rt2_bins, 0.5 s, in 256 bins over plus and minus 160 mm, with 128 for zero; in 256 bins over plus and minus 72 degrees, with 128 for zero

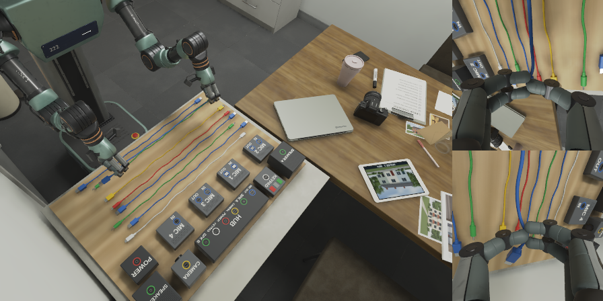R 646 -210 129, 39 3 -92, 89 26 39, 0, tips 0 -8 130, 12 4 131, -12 4 131. L 644 238 129, 40 0 -92, -88 30 -38, 0, tips 0 7 130, 12 -5 131, -12 -4 130. Base. Camera 1156 -358 1006, -30 44 -84, 74 66 8

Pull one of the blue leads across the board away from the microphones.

0 127 128 129 128 128 128 254 128 128 128 128 128 128 128 128 128 127 128 129 128 128 128 254 128 128 128 128 128 128 128 128 128 128 128 128
